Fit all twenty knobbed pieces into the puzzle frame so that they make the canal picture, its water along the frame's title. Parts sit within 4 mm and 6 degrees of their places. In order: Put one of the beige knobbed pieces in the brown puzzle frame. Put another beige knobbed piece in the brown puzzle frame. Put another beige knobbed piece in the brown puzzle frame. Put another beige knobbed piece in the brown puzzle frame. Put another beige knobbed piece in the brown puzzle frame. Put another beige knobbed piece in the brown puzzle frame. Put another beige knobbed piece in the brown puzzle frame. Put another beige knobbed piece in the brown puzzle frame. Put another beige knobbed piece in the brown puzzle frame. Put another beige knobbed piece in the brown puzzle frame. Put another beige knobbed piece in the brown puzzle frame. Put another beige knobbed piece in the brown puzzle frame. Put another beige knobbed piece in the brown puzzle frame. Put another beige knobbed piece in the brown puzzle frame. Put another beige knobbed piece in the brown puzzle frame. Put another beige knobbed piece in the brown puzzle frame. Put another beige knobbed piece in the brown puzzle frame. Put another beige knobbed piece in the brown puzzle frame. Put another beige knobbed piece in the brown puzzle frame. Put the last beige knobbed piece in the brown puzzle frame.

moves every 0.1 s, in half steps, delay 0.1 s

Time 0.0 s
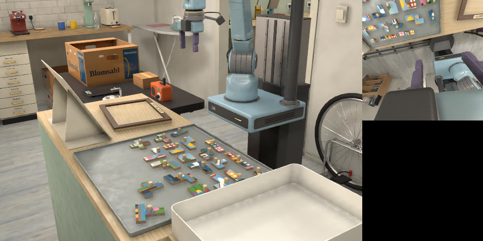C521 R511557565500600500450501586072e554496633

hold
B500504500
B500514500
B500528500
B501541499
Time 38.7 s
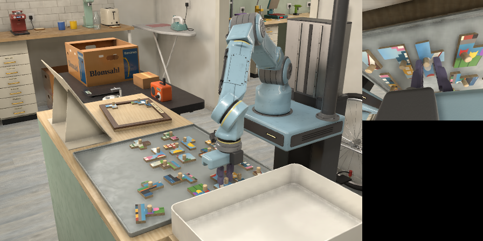C521 R529633482500600500416500446021e550539548

hold
R500500500500500500479
hold
hold
hold
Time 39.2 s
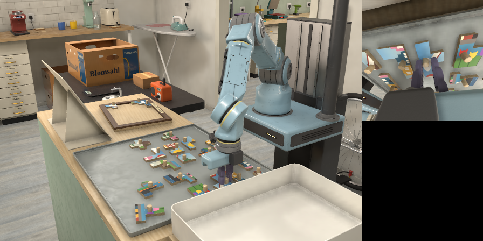C521 R529633482500600500416500446012e550539548

hold
hold
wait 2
R500484500
R498468500500502500500
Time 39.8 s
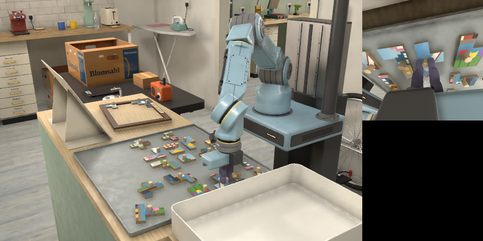C521 R529633482500600500416500446011e550539549

R492450511500510500500
R480444528500520500500
R462452555500536500500
R446468578500548500500
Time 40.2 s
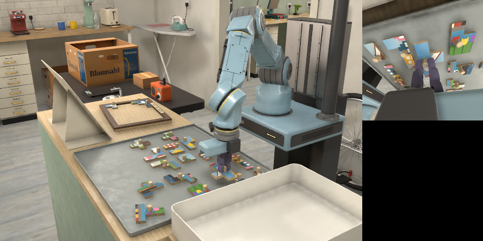C521 R527624485500600500412500452011e551533553

R433484596500556500500
R428494603500558500500
R424500606500560500500
R424500608500560500500
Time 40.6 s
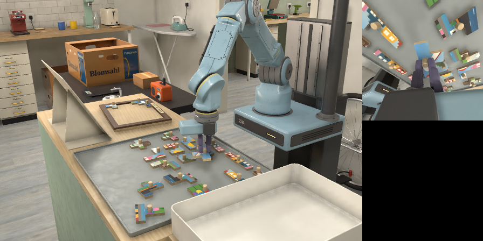C521 R512619507500600499400500496011e546522567

R426500607500558500500
R426500607502558500500
R426500605502558500500
R426500605500560500500
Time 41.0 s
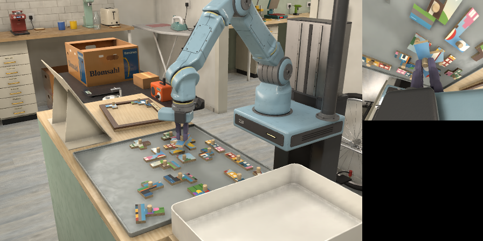C521 R498619528500600500406500535011e542518574

R426500605500560500500
R426500607500560500500
R424500606500560500500
R426500605500558500500e470508529
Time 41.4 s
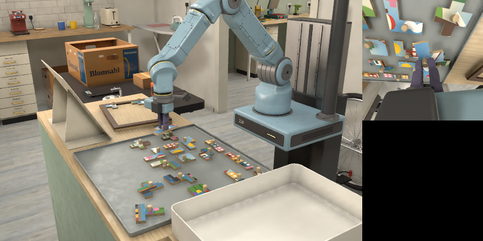C521 R481619551500600500431500572011e536517583

R426500605502558500500
R426500607502560500500
R426500605500558500500
R424500608500560502500
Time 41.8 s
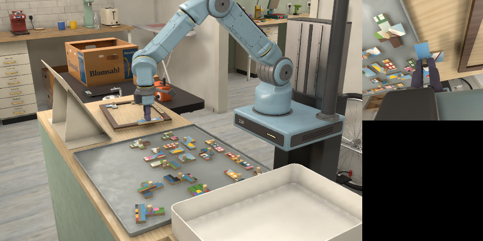C521 R464619577501600500475500597011e526521592

R426502607500560502500
R426502605500558500500
R426500603500558500500
R426500605500560500500
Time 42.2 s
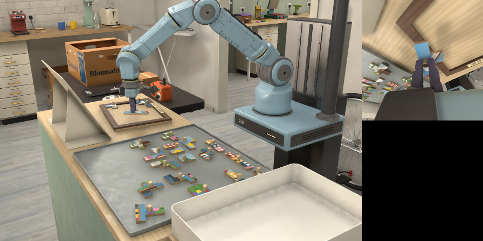C521 R447620600500600500519500598011e516529600

R428500605500558502500
R428502603500558502500
R431502598500560500500
R438504589500558500500
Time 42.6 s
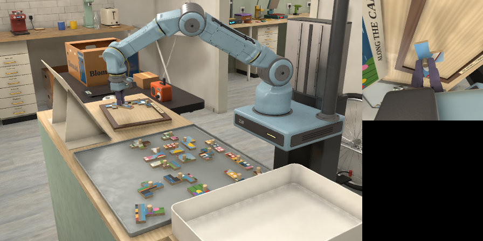C521 R433619620500600500556500583011e508538608

R446508578500558502500
R456516564500556502500
R468524542500544500500
R480528526500532500500
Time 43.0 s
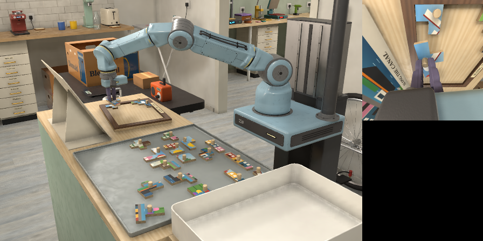C521 R421622638500600500588500548011e497556620

R492526511500518502500
R499522504
R500516500
R500510500
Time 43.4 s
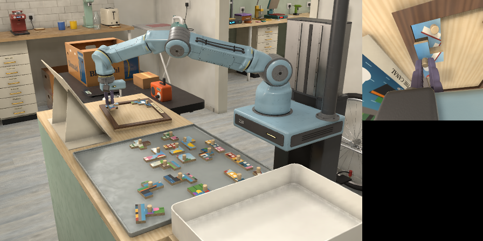C521 R419627641500600500593500538011e496560621

hold
hold
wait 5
R500502500
R502506498
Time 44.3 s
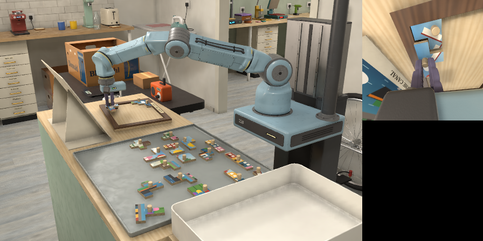C521 R419628641500600500593500538011e496560621

R502508498
R500506498
R500506500
R500506500
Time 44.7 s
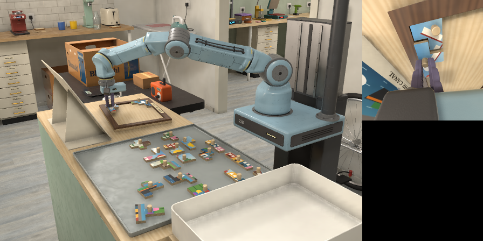C521 R419629640500600500593500538011e496560621

R500508500
R498510500
R496508503
R498506502
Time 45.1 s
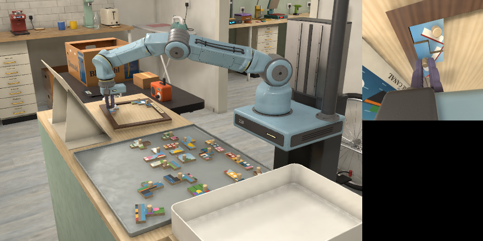C521 R419631640500600500593500538011e496561621

hold
hold
R500502500500500500510
hold
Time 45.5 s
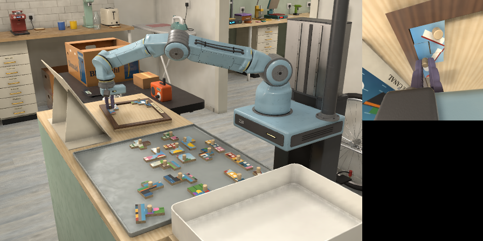C521 R419632641500600500593500538011e496562621

hold
hold
R498496500
R498484498
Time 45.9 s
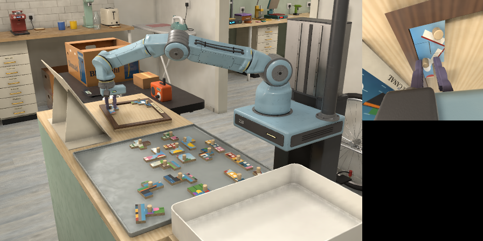C521 R419632641500600500593500538021e496562621

R500470498
R504454487504494501500
R510446472509488503500
R520456438511480504500
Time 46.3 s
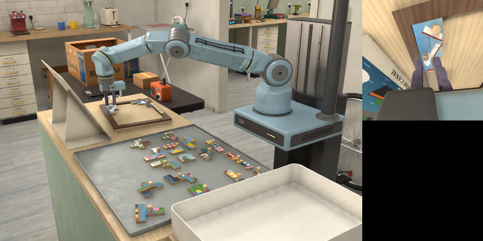C521 R419626640499600501592500539021e497558620

R532476410511472504500
R540490388509468505500
R541496382509466507500
R543498379509466507500
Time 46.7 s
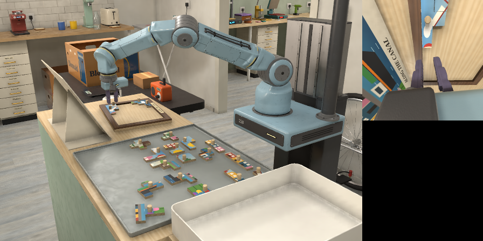C521 R425620622495600508583500556021e504545604

R543500379509466507500e553466414
R543498379507466507500
R541498378507466507500
R541500378505466505500
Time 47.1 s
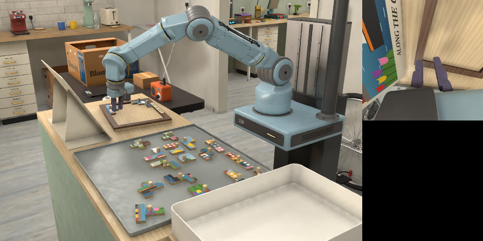C521 R434619596487598511566500576021e516537586

R543500377500466502500
R545500377500466500500
R543500377500466500500
R544500373500466500500
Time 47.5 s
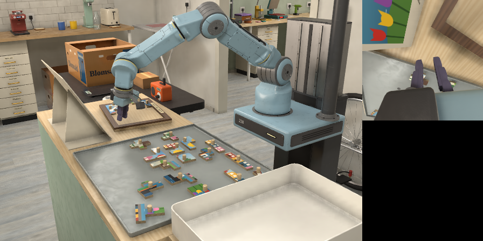C521 R443619569481598509544500590021e525534575

R544500375500466500500
R543500379500466500500
R543500379500466500500
R543500377500466500500
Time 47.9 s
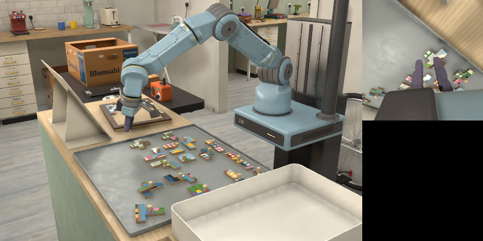C521 R453619542479598504519500598021e532535566

R545502377500466498500
R545502377498466498500
R545500377498466500500
R545500377500466500500
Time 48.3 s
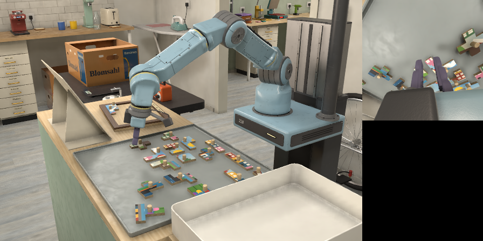C521 R462619515480598499494500600021e537540557

R545502377500466500500
R540506388500466500500
R533510405498466500500
R526520425498466500500
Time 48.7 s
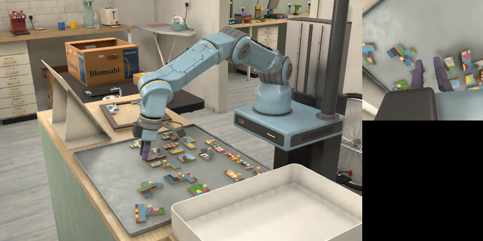C521 R472619490480598494469500595021e539552548

R520526446500468500500
R511528470500472500500
R504526485498480500500
R501518496498490500500
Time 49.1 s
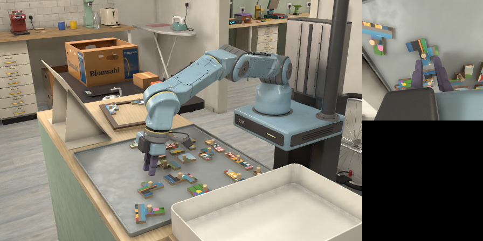C521 R476624477482598490447499585021e537564545

R500512498
R500506498
R500502500500500500500
hold
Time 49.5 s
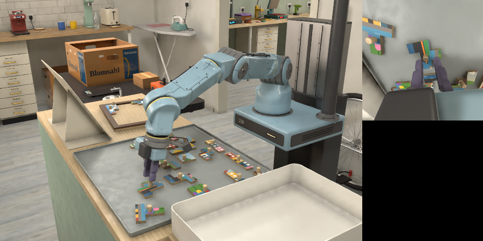C521 R476627477483598488443500582021e537565544

hold
R500510500500502500500
R500518498
R502522498500502500500
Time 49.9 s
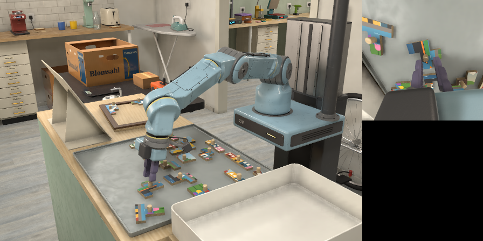C521 R476628477483598488444500583021e537566544

R500520500
R500514502
R498508502
hold
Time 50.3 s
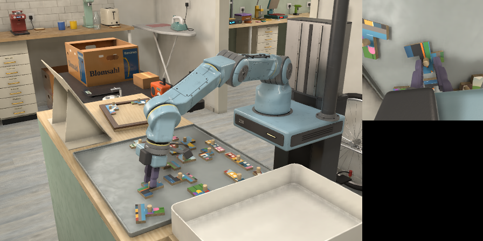C521 R476632477483598488445500583021e537567544

R500502500
hold
hold
R500500500500500500479
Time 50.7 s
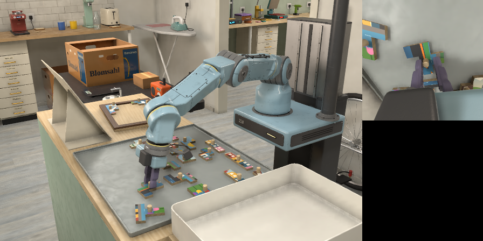C521 R476633477483598488445500583021e537568544

hold
hold
hold
hold
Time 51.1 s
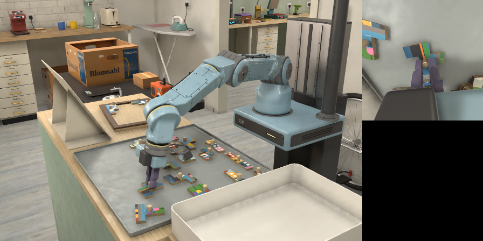C521 R476633477483598488445500583011e537568544

hold
R500484500
R498466502
R498450514500496500500
